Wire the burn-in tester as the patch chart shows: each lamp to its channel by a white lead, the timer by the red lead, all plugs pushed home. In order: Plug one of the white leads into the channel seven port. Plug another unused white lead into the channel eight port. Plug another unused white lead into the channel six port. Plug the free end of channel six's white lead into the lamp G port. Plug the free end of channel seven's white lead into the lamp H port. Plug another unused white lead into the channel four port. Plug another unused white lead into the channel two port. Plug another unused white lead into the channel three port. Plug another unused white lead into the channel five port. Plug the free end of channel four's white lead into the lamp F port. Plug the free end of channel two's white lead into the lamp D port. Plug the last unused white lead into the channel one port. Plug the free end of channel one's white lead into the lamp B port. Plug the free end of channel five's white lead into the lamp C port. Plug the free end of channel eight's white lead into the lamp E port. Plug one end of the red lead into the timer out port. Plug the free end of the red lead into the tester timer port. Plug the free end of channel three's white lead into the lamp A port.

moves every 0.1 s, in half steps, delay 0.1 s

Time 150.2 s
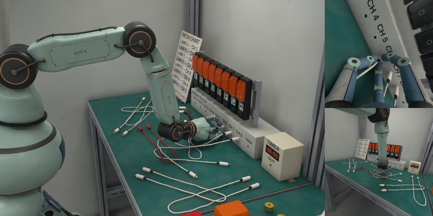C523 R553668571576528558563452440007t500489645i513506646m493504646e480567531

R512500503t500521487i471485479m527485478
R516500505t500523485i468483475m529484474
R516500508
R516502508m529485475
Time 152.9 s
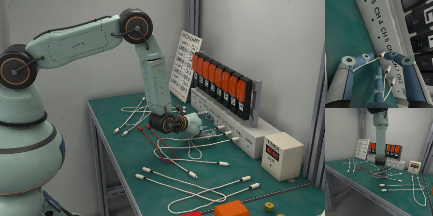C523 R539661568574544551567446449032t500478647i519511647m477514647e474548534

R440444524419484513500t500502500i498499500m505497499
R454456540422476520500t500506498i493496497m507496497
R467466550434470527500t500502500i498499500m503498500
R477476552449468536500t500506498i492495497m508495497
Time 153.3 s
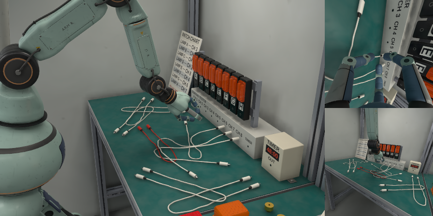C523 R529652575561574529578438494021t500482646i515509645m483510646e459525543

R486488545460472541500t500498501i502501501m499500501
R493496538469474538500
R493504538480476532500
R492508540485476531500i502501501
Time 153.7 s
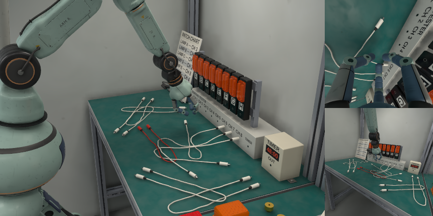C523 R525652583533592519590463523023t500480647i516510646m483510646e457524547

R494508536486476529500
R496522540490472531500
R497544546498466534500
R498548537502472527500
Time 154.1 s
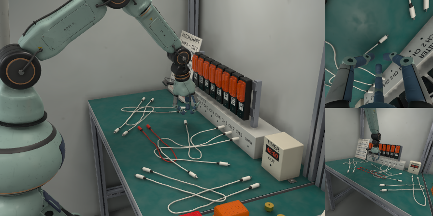C523 R523657592508598516589486544024t500480647i517510647m483510646e462535551

R498534518502486515500
R498516503
hold
R500502500
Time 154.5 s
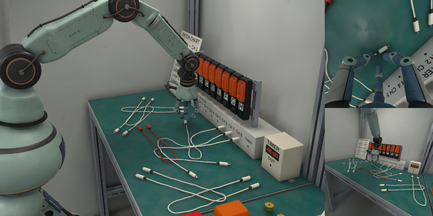C523 R523662594500599517586492550024t500480647i517510647m483510646e465542553

hold
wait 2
R499508509500498500500
R499518516500496500500
R502522520
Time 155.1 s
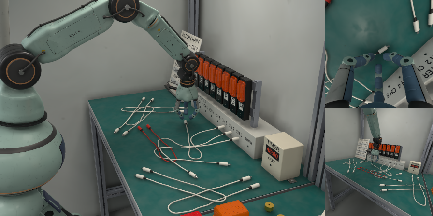C523 R523663595499599517586492550024t500480647i517510647m483510646e466544554

R501520517500498500500
R501518510
R500516504
R500510500
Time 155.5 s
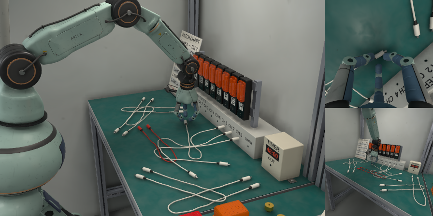C523 R523668598499599517585492552024t500480647i517510647m483510646e467547555

hold
R500500500
hold
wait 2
R500506500
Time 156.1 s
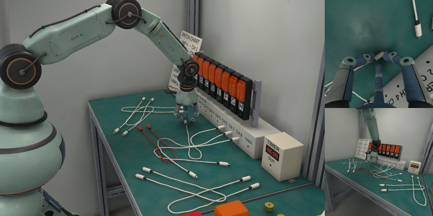C523 R523669598499599517585492552024t500480647i517510647m483510646e467548555

R498512499501500498500
R500514500
R500512500
R500508504
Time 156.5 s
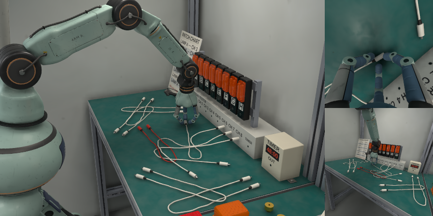C523 R523671598500598518585491551024t500480647i517510646m483510646e467549556

R499508506
R497510508
R497510508i502501502
Ri503500502
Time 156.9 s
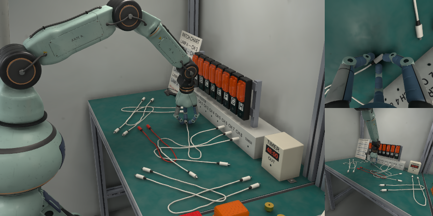C523 R523671600500598518585490551023t500480647i515510645m483510646e467550556

R499508502t500505500i500498502m504498500
Ri503500501
Rt500505500m504498500
Rt500505500m504498500
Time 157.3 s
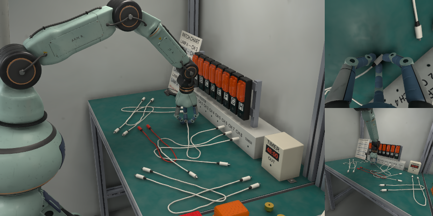C523 R523671600500598518585490551017t500485647i515510645m486508647e467550556

Rt500505500m504498500
Rt500503500m504497500
Rt500505497i497497499m507496496
Rt500505496i495496498m507495495
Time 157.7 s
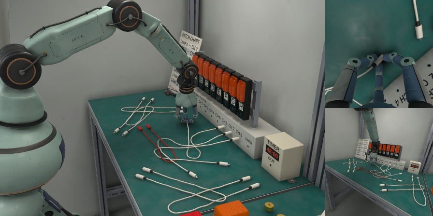C523 R523671600500598518585490551015t500487647i516510645m488507647e467550556

Rt500505497
Rm506496497
hold
Rt500506497m507496496
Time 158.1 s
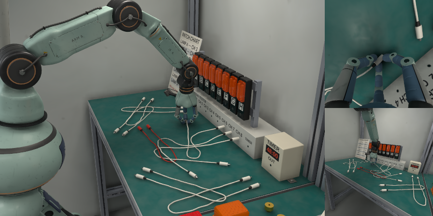C523 R523672600500598518585490551014t500487646i515510644m488507646e467550556

hold
hold
R498498499t500507497i494495498m508496496
R498490499t500508497i493494498m509495495
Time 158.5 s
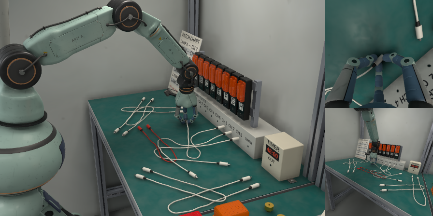C523 R523671600500598518585490551013t500487646i515510645m489507646e467550556

R499472497500500500500t500508496i492494496m510494494
R500452493502502497500t500509496i491494496m511493494
R501416475500514488500t500510495i490494494m511492493
R504388455500528481500i489493494m512491493
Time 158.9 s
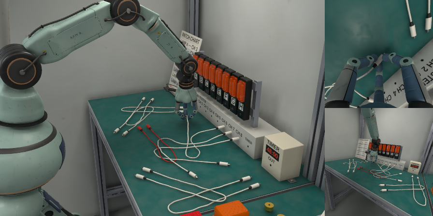C523 R523661598505598518587487548012t500488646i514509645m489507646e464540554

R506390433504546474500t500511494i488492493m513491492
R511414418510558469500t500512494i487492492m514490491
R516438414522560462500t500513493i486491491m515490490
R518462419528556459500i485491491m516489490
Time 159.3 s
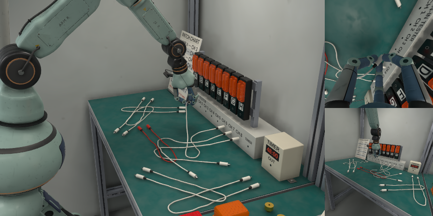C523 R527641582535592520592463510011t500489646i514509645m490507645e452518543

R518478429531548462500t500514492i484490490m517489489
R520488437533540466500t500515492i483489489m517488488
R529496435538540469500i482489488m518488487
R538502432544544471500t500516491i481488487m519487487
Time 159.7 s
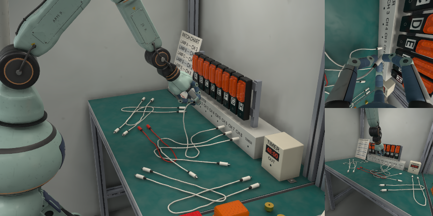C523 R532637567563574525577444469011t500489646i514509645m490507645e452515537

R550512435549542474500
R561520444552536478500t500517490i479487486m520486486
R565524468542526482500t500518489i478487485m521486485
R561524489531516484500t501519489i478486484m522485484
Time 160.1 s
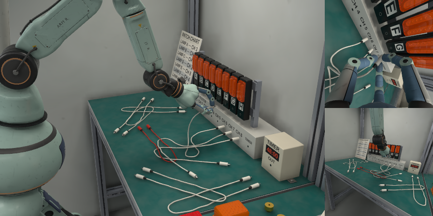C523 R545640556580553528556452432010t500489645i513509645m490507645e462525532

R543518499518508490500t501519488i477485483m523485483
R524510503t501520488i476485482m524484482
R510504504501500498500t501519488i477485482m523485483
R503502502t501516491i481488486m518487487
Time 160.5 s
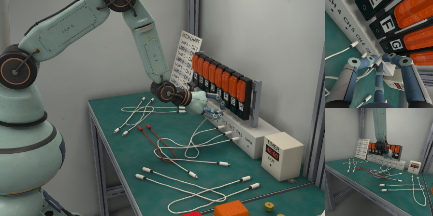C523 R551642556583547529551456426010t500489645i513509645m490507645e466531532

hold
hold
Rt501516491
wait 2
R508498505497498508500
R518498509493494519500
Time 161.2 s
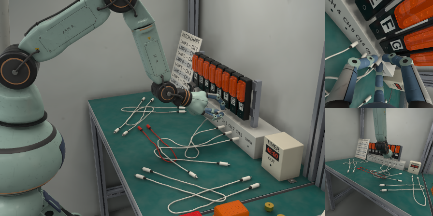C523 R551642557583547529551456426010t500489645i513509645m490507645e467531532

R524496508491492525500i479487484m519486486
R523494505491492525500t501519489i476485482m522484484
R520494503495496516500t501521487i474484479m525483481
R512496503t501523486i472483477m526482479
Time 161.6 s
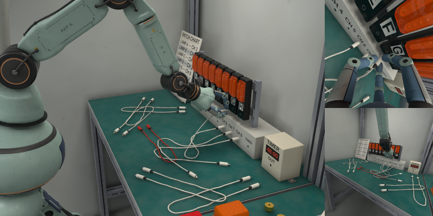C523 R555642558573561531561461432010t500489645i513509645m490507645e465528531

R510500504499500502500t501518490i477486483m521485485
R510500504t501515491i480487485m518487488
R508502503503500492500t501515491
R503502502506500483500t501515492
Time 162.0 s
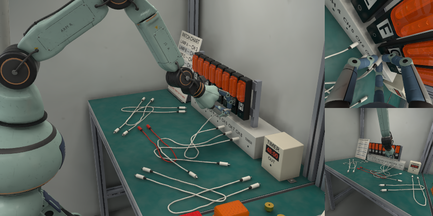C523 R558642559572563530562461432010t500489645i513509645m489506645e466529531

R503502502508500476500t501518490i478486483m521486485
R505502503509500475500t501521488i476484480m524485482
R503504502508500476500t501522486i476484479m527484479
R504504500507500478500t501520488i478485482m525486482
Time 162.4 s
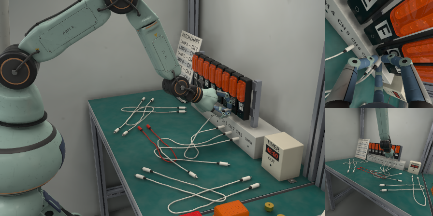C523 R559642559581548533555456430008t500490645i511508643m489505645e469534532

R504502500505500484500t501522486i476484479m527485479
Rt501521486
Rt501521486
Rm527485480
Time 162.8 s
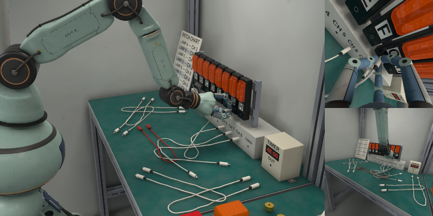C523 R559643559585540534551453428007t500490645i511508643m490505645e470537532

hold
R503498502503500495500
R505498503504500490500
R508498503503500492500
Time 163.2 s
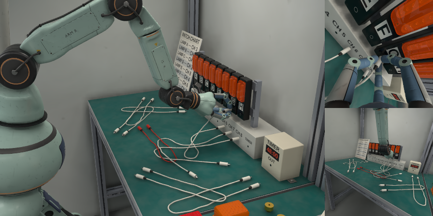C523 R559643560586538535550453428007t500490645i510508643m490505645e471539532

R511496505
R513496506
R514496504t500521487i477483479m527487480
R514498504
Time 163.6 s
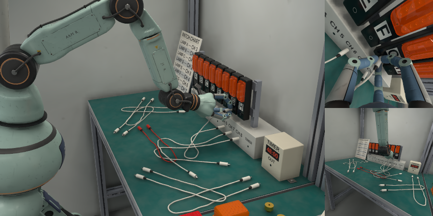C523 R560642560586536535549452427007t500490645i510508643m489504644e471539532

R516498505
Ri478483481m528488481
hold
hold
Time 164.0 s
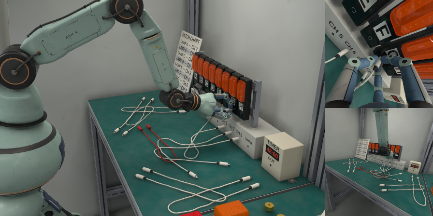C523 R560642560587536535549452427006t500490645i509508642m489503644e471540532

R513496506499500506500
R513494506495500511500
R515496507
R516498508i479482482m528489481
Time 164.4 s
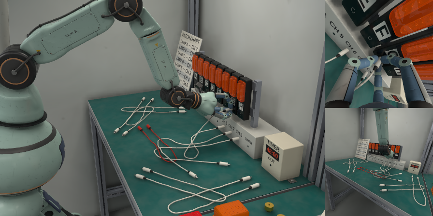C523 R560642560585541534552453428006t500490645i509508642m489503644e470537532

R516498508
R516498508t500522486i479486484m529486478
R517498506
R519498507500498500500
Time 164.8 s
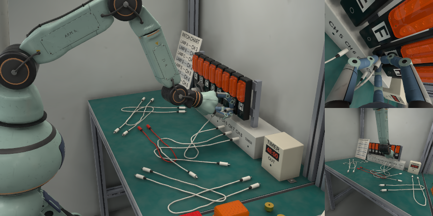C523 R561642560585541534551453428006t500490645i509508642m489503644e470538532

hold
hold
R510498504
R502500501t500517490i484489489m523490485
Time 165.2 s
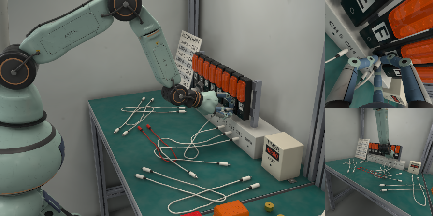C523 R561642560585541534552453429006t500490645i509508642m489503644e470538532

R500498500500500500500t500506497i494496497m508496496
Rt500499500i500500499m499500500
Rt500497500i502501500m497501500
Rt500496500i503502500m497502500
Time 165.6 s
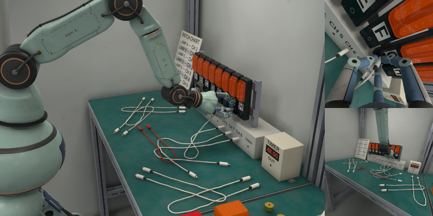C523 R561642560585541534552453428010t500488645i510508642m487504645e470537532

hold
Ri504502501
hold
R500500500i504502501
R493500496i504502502
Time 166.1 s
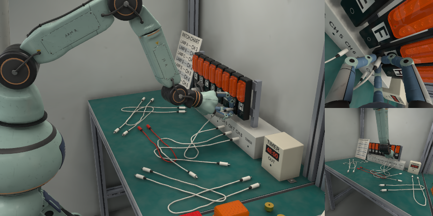C523 R561642560585541534552453429014t500485645i511509641m485505645e470537532

R484498492i504502502
R487498494t500497500m499502500
Rt500496501i501499502m498503501
Rt500496501i502499502m498504501
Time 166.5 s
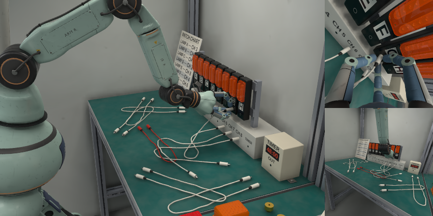C523 R559641559585541534552453429019t500483645i514511643m484506645e470536532

R500500500t500503501i502499503m503501502
Ri500499502m503500501
Ri499498501m504499500
Rt500505500i497498500m505498500
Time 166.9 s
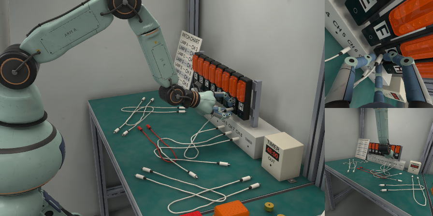C523 R559642559585541534552453429018t500485647i516510646m486508647e470536532

Rt500505500i496497500m504498500
Rt500501500i496498500m504497500
Rt500499499i496498500m500499499
Ri496498500
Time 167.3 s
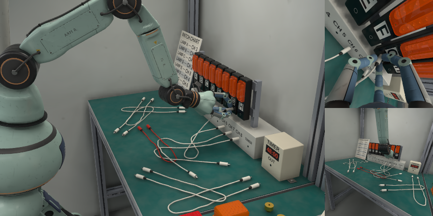C523 R559642559584541534552453429012t500487647i513508647m488507647e469536532

Ri498499500m500500499
Rt500510496i490494494m513493494
Rt500517492i481489487m521488487
Rt500519490i478487484m524486484
hold
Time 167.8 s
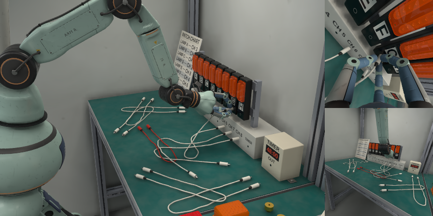C523 R559641559585541534552453429008t500488646i510506646m490506646e470536532

hold
R500502500
R502502501
R506502501t500518489i477487483m524485482
R508502503t500521487i475486480m526484479
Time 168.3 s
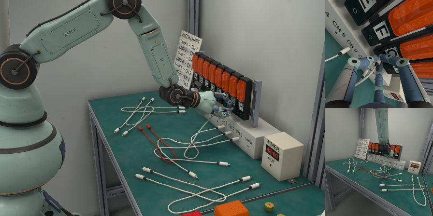C523 R559641559585541534552453428007t500488646i510506646m490506646e470536532

R510502504t500523485i472485477m529483476
R513504506t500524485i471484477m530482475
R516504505
R516504505i472484478
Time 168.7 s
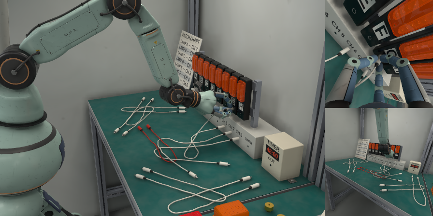C523 R559641559585541534552453428006t500489645i509506645m490506646e470536532

R517504506i472484477
hold
hold
R508504503
R498504499
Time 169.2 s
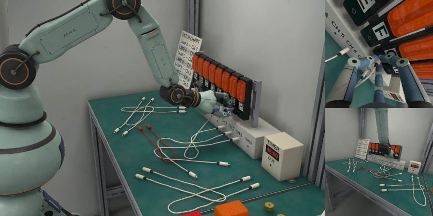C523 R559641560585541534552453429006t500489645i509505645m490506646e470536532

R495504497
R492504497
Ri471483476
hold
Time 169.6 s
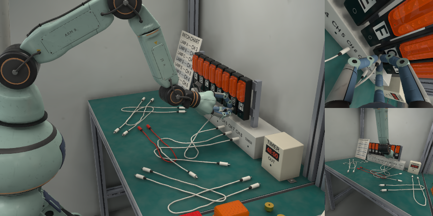C523 R559641559585540534551453428007t500489645i510506646m491507646e470536532

hold
Rt500512493i484491489m516489489
Rt500499500i499500500m501500500
Rt500498500i502501500m498501500
Rt500496500i503502500m497502500
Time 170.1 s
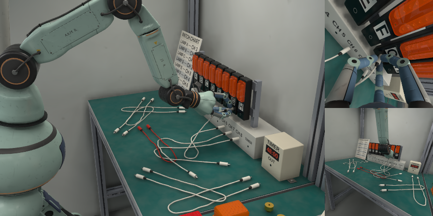C523 R558642559585541534552453428011t500487646i512507647m490508647e470536532

Rt500492500i506503499m492503499
Rt500492501i507504500m492503500
R500498500i505503500
hold
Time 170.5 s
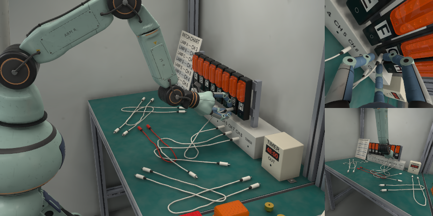C523 R558642559585541534552453429026t500479646i518511646m482511646e469536532

R489496495499500502500
R468490487500502504500
R446478478485498505500
R433466468461488502500
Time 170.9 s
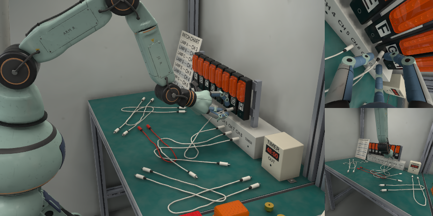C523 R552639556583544533553451431028t500478647i519511646m481511646e466530531

R435464464442478499500
R447468464427472497500i500500501
R460476463421466495500t500503499i498499499m502498499
R465482462419460497500t500508497i491495496m510494496
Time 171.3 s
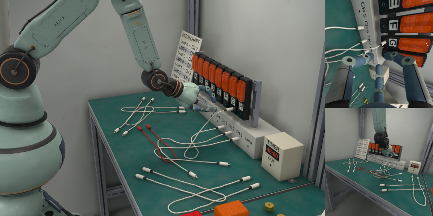C523 R540633548580556524560425474027t500479647i519511646m481511646e456517528

R467486458421458502500t500503499i496498499m503498499
R468490457421456505500t500507497i491494496m509495496
R472494454425452507500t500496502i504502503m496502503
R474500451427450511500
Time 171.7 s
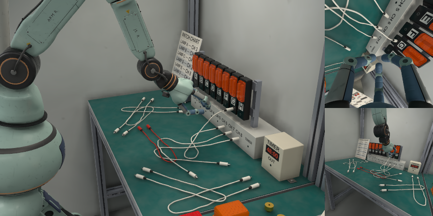C523 R533631538572568514559430540012t500485644i512507644m488507644e449509526

R475506449431448516500m495503503
R478510448435446521500
R479516447439442526500m499501500
R480520445444440533500
